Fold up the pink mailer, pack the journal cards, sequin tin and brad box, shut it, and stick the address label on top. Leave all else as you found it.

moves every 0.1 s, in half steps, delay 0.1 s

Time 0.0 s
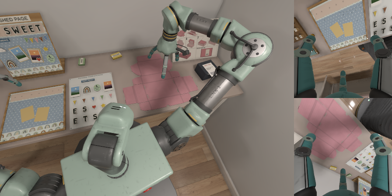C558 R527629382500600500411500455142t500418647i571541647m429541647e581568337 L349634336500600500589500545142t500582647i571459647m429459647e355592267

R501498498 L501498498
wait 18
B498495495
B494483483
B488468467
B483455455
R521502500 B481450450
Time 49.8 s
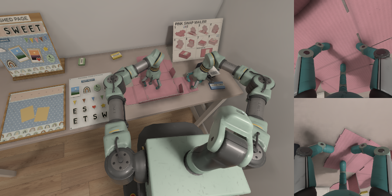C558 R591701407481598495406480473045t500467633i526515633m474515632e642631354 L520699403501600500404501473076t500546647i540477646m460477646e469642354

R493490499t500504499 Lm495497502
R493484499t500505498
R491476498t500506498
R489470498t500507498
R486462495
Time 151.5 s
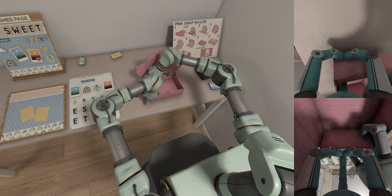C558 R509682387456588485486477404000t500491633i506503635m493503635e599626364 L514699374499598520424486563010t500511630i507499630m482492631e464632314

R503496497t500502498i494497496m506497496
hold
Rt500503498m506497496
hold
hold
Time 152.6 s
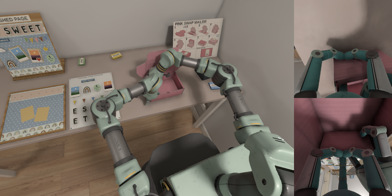C558 R510684387455588486486477404000t500492632i505503633m493503634e599627365 L514700373499598520424486563009t500511629i507499629m483492630e464632314

R501530498t500505497i492495495m510495493 Lt500499500i500499500
Rt500511492i485490487m518491485 Lt500500501
R500526497t500516487i478486478m525487476 Lt500504503i499498503m500497502
Rt500516487m525487476 Li498498504m498496503
L498498499
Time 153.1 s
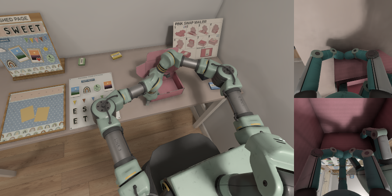C558 R510685387455588485486477404000t500493631i503504631m493502632e599628365 L514700373499598520424486563010t500513631i508499631m484492630e464633314

Rm525488478 Lt500500501i500497501m499499502
Lt500493496i492502493m508505495
Lt500487492i484507485m517510488
Lt500484488i479510479m521512482
Lt500487491m519511485
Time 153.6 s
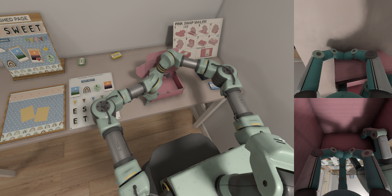C558 R510685387455588485486477404000t500494631i503504631m493502632e599628365 L514700373499598520424486563006t500510630i506499631m485492630e464633313

R500522497 Lt500486491i479509481m520511484
hold
Lt500487490
L499498502m520512483
Li479510480
L497498500
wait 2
R501530498
R501536498
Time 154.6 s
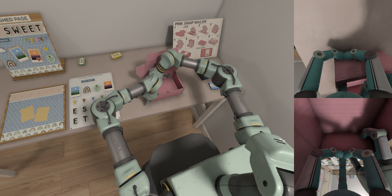C558 R510685387455588485486477404000t500494631i503504631m493502632e599628365 L514700373498598520424486563005t500509631i505499631m485492631e464633313

R503544497
R504548498 Lt500490492i484508485m516509488
R503536497t500515488 Lt500496498i494503496m506503497
R501520498 L499498502t500501500i501500500m499500500
R500504497 L499496502t500502500i502499500m498499499
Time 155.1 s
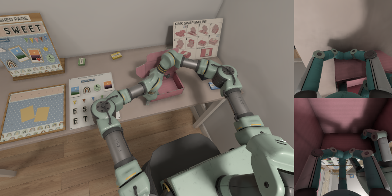C558 R510686387454588486486477404000t500494631i503504631m493502632e600629365 L514700373498598520424486563006t500509631i505499631m485491632e464633313

R498484496 L500496500t500504500i503499500m497499499
R501446496 Lt500504500i503498500m497499500
R510410495t500515488i480486479m524488478 Lt500513501i514491501m490494501
R541396496502502494500t500506496i489492492m514494491 L504494495t500512501i514490501m492495501
R579414495502508486500t500482511i514507509m490508509 L504486495t500504501i506495501m500500501
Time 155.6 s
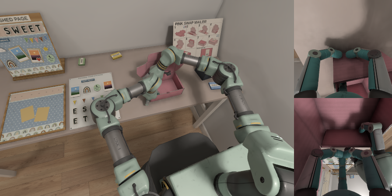C558 R511678387456588485485477404000t500493632i503503632m493502633e600625365 L513700374499598520424486563025t500520632i515493632m478487632e464632313

R615440497500512479500t500466514i534519514m472519512 L503444497t500507501i508494500m496498501
R636458500500516476500t500471512i534520512m468521512 L498398496t500504500i504497500m498499500
R649466503501516474500t500479504m476515506 L489360488497496500500t500510503i511493504m490494508
R652470506502518473500i510506501 L474350475494490498500t500511509i515491514m485491513
R654474507502518473500m496502500 L445364460486476495500t500516513i515491513
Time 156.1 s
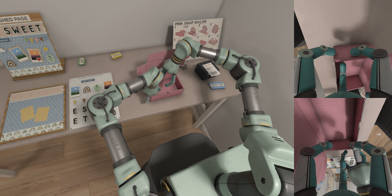C558 R534667388467594490474480405069t500459647i537522647m463522647e615613363 L513685373498598520423486563049t500531635i527485636m470482638e463624313

R652478511502518473500t500497500 L414382446477464493500m494496506
R651480513502518473500m499500500 L392398438471452493500
R653482514505518473500 L389408435471452493500t500503501
R653482514505518473500t500499500e574466467 L419434450477462496500t500501500
R653482514505518473500 Lt500502500
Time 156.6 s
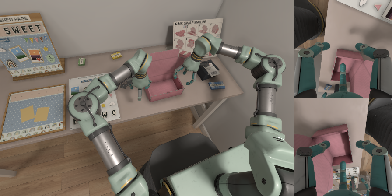C558 R565663391483598495459489409075t500455647i539523647m461523647e634605358 L496663362499600504409498542076t500545646i540477647m460477647e455609304

R647482514507518474500 L485484487t500501500
R637484514505516476500
R603488510505512483500
R563490504
R528494501502504494500
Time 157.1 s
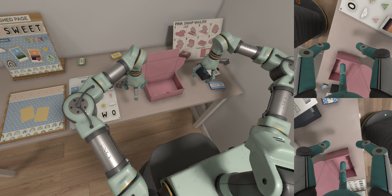C558 R592661394498600500449499414076t500454647i539523647m461523647e648600351 L493660360500600500407500536076t500546646i540477647m460477647e453605302

hold
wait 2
R498496496
hold
Rt500498501i502501501m498501501
Rt500489502i510505502m491505502
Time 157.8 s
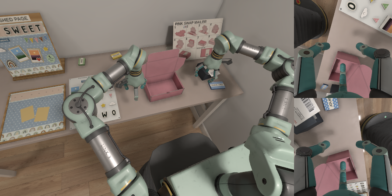C558 R595661394500600500448500415076t500454647i539523647m460523647e650600350 L493660360500600500407500536076t500546646i540477647m460477647e453605302

Rt500478503i520511502m480512502
Rt500474501i526515500m475515500
Rt500479498i522513497m478513497
Rt500486497i512507497m487507497
Rt500491497
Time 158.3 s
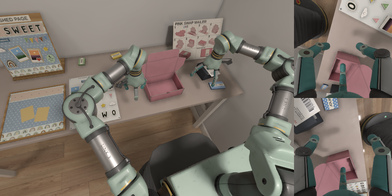C558 R595661394500600501448500415140t500423648i568539648m432539647e650600350 L493660360500600500407500536076t500546646i540477647m460477647e453605302

Rt500495499
Rt500499500
hold
Lt500502500i502499500m498499500
Lt500511503i509495502m491495502
Lt500522503i520488502m480489502
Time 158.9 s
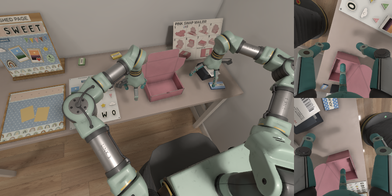C558 R595661394500600501448500415142t500417647i570541647m429541646e650600350 L493660360500600500407500536079t500547647i541477647m459476647e453605302

Lt500526501i524486500m475486500
Lt500521498i521487498m478488498
Lt500514497
Lt500509497
hold
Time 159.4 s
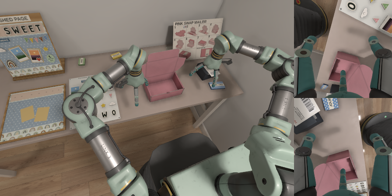C558 R595661394500600501448500415142t500418647i570541647m429541646e650600350 L493660360500600500407500536142t500580647i570459647m430460647e453605302

Lt500501500
hold
R514502499500478500500t500509500i493496500m508496500 Lt500487501i493505500m507504500
R544510501500442500500t500512500i490494500m511494500 Lt500487500i490506500m511506500
R572518502500406500500t500511500i490494500m510494500 Lt500490499i491506499
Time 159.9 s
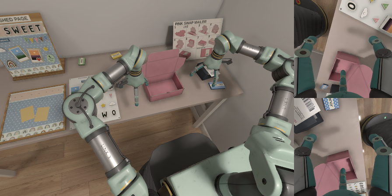C558 R595661394500600500452500412137t500423647i566538647m434538647e650600350 L492660360500600500407500536136t500575647i566462647m433462648e453605302

R591522503500384500500t500508500i491495500m509495500 Lt500494499i491505499m508505499
R597526502498374499500t500506500i497498500m504498500 L500498497t500494500i491506500m509505500
R597526502498372499500t500505500i497498500m504498500 Lt500494500i490506500m509505500
R595526504500372500500t500497500i495497500m505497500 Lt500494500i490506500m510505500
R595524504500372500500t500508501i481489500m519489500e548530473 Lt500493500i490506500m509505500
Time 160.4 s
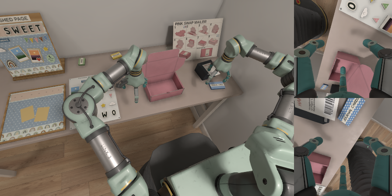C558 R613666395500600500528500404113t500436647i556532647m445532647e660603345 L493660360500600500407500536105t500563647i551471647m448470647e453605302

R594526505500372500500t500502500i499500500m500499500e546538474 Lt500493500i490506500m510506500
R588532506500374500500t500512500i491495500m509495500e540540479 Lt500492500i490506500m510506500
R576550508500376500500t500498498i508505499m491505499 Lt500492500i490506500m510506500
R559574515500380500500t500497499i507504499e517550499 Lt500492500i496502500m509505500
R539578516501400498500 Lt500491500i496502500m505503500
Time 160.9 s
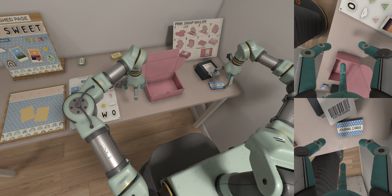C558 R630673397499600499591500458099t500440647i549528647m451528647e670610339 L493660360500600500407500536075t500551647i536480647m463478647e453605302

R524562513501430498500 Lt500488500m503502500
R510534506501462498500m499501500 Lt500494499i489506497m510506497
Lt500498500i498501500m501501500
Lt500495499i495503499m505503499
Lt500497500i504498501m496498501
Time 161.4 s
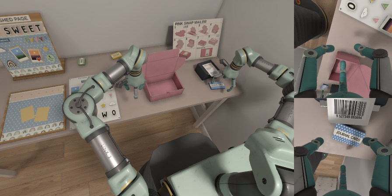C558 R635684400500600500600500496109t500438647i554531646m446532646e671616340 L492660360500600500407500536057t500541646i530483646m470483646e453606302

hold
hold
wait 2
R497494497
hold
hold
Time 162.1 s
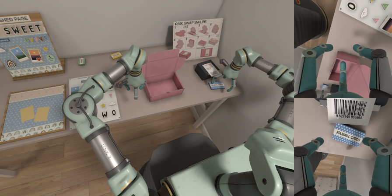C558 R635684400500600500600500496110t500437647i554531646m446532646e671616340 L492660360500600500407500536059t500538646i533481646m468481647e453606302

R495522512
R495548524
R492572533500498500500
R494578532
R496564520
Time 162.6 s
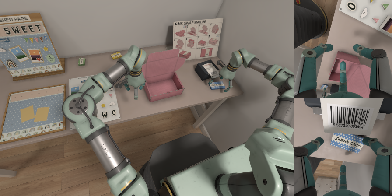C558 R634691404500600499600500496110t500437647i554531646m446532646e668618342 L492660360500600500407500536059t500538646i533481646m468481647e453606302

R498544509
R499522502
hold
R500500497
Rt500505500i496498500m504497500
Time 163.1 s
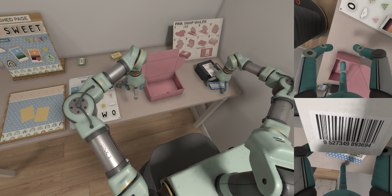C558 R633699406500600500600500497110t500437647i554531646m446532646e666622345 L492660360500600500407500536059t500538646i533481646m468481647e453606302

Rt500513500i489494500m511493500
Ri489494500m511494500
Ri489494500m511494500
Rt500503500i490494500m511494500
Rt500503500i490494500m510494500
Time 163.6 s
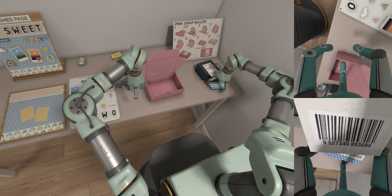C558 R634699406500600500600500497082t500450647i542525647m458524646e666622345 L492660360500600500407500536059t500538646i533481646m468481647e453606302

Rt500506500i490494500m510494500
Rt500512500i496497500m504497500
Rt500502500m503499500
Rt500503499i492496498m508496498
Rt500505498i486494496m514493496
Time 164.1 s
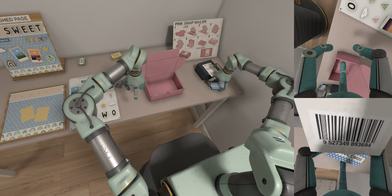C558 R634699406500600500600500497068t500456647i536520647m465520647e666622345 L492660360500600500407500536059t500538646i533481646m468481647e453606302

Rt500507498m515493496
hold
Rt500506499i487496497
hold
Ri486496497m514495496
Rm515495496
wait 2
R503446484 L455492466500486500500t500509500i508495500m492495500
R505400473i486497497m514496497 L411486435502472501500t500515500i513492500m487492500
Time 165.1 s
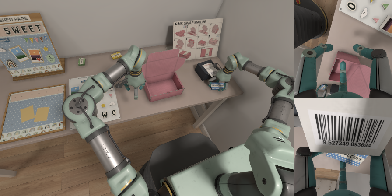C558 R634699406500600500600500497066t500456646i535519646m466519646e666622345 L492660360500600500407500536060t500538646i533481646m467481647e453606302

R501364466500504500500 L371480408502460501500
R482364466500514500500 L357478396502456501500t500507500
R451396473500546500500 L354480396502456501500
R419434483500584500500i486497497 L357480399499456502500
R391466487498614499500t500505500 L357480402499456502500
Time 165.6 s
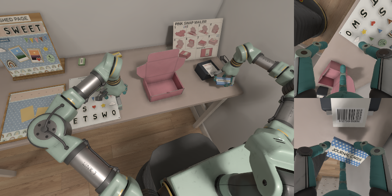C558 R630677400500600500599500485066t500457646i534519646m465519646e669614341 L468657343499600501401499511089t500552646i545474646m455474647e436605283

R373484490498628499500i485497497e432484547 L359480400499454502500
R365490488500632500500m515496497 L356480398500454503500
R362492488500632500500 L357480396502454501500
R362492485500634500500t500504499m515497496 L357480396502456501500
R363492486500634500500 L359480397502456501500
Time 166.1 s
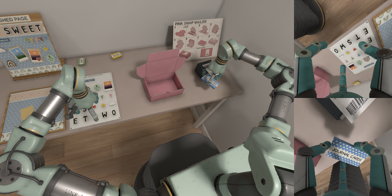C558 R606674399500600500553500415066t500457647i534520646m465520647e658611349 L440653324498600501402498480089t500553646i545474646m455474647e424606258

R362494488500634500500 L357480399500454503500
R360496489502632501500 L359480400500454503500
R353498488502630501500 L359478400500454503500
R346502487502628501500 L360478399500456503500
R339504486500626500500 L359478397500456503500
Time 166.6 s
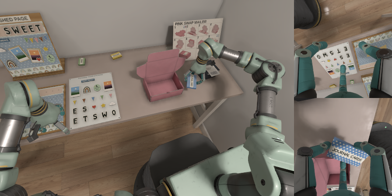C558 R578673397500600500467500406066t500457646i534520646m465520646e640612358 L411650304497600501413498451089t500553646i545474646m455474647e420609237

R336506487500624500500t500503500 L360480399500456503500
R340506488500620500500i485497497 L366480401500456503500
R355506487502612501500m516497497 L378482409500460503500
R393504489502584501500 L409484431500470503500
R434502493502554501500 L445488457500480503500
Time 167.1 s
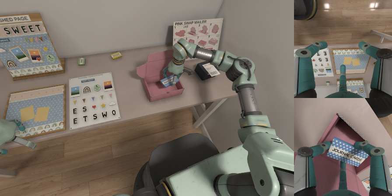C558 R546675395501600500409501459066t500457647i534520646m465520646e612615364 L384647285496600500431498428089t500553646i545474646m455474647e420610227

Rm516497496 L476490479
R493498499
Rt500502499
hold
hold
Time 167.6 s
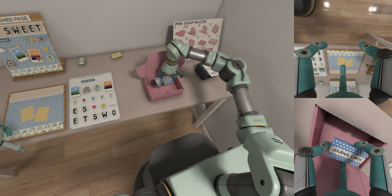C558 R540675394500600500403500475066t500457646i534521646m466521646e604617364 L379646281495600500436497423089t500553646i545474646m455474647e420610226

Ri486497497
hold
Ri485497497
R508498499 L507494501
hold
hold
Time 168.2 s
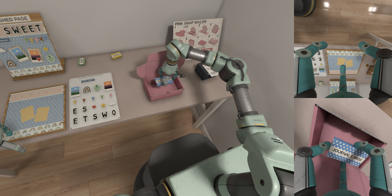C558 R540675394500600500403500475066t500457646i535521646m466520646e604617364 L379646281495600500436497423089t500553646i545474646m455474647e420610226

hold
L504496498
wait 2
R503530500
R503564500
R503594500
R501600498
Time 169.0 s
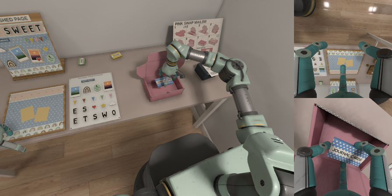C558 R540679394500600500403500475066t500457646i535521646m466520646e605619364 L379645281495600500436497423089t500553646i545474646m455474647e420610226

R503582497
R503560497
R503542497
R503532497t500502500i489497498m512497498
R503524497t500501500i496499499m504499499
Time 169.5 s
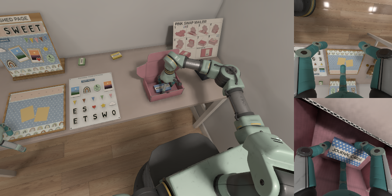C558 R540695395500600500403500475066t500457646i535521646m466520646e605629365 L379645282495600500436497423089t500553646i545474646m455474647e420610226

Rt500499500i501500500m499500500
Rt500498500i502501500m498501500
Rt500496500i502502500m498502500
Rt500495500i503503500m497502500
Rt500497500i505503500m495503500
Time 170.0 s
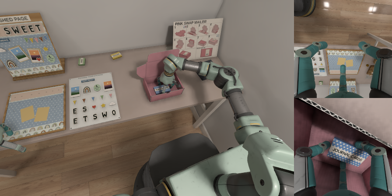C558 R540698394500600500403500475071t500455646i537521647m463521646e605631365 L379646282495600500436497423089t500553646i545474646m455474647e420610226

hold
hold
hold
R503488500
R503446500
